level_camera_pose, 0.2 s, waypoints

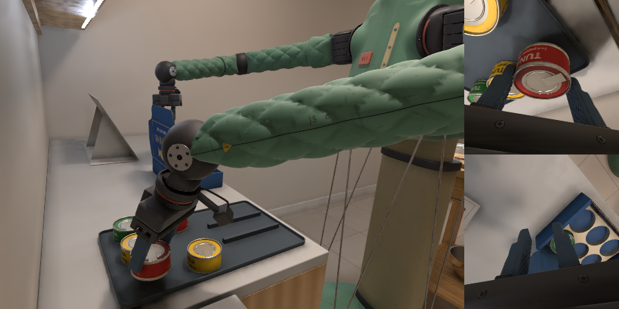R -255 182 1159, 6 99 -10, 100 -7 -6, 28. L -124 291 427, -35 93 14, -39 0 -92, 64. Base. Camera 1204, 1 25 97, 100 -5 0
R436546540506599490600493494028 L469573357465593514461500408064 B500500500

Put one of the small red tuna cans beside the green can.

R436545540506599490600493494028 L472561375461592507483500402055
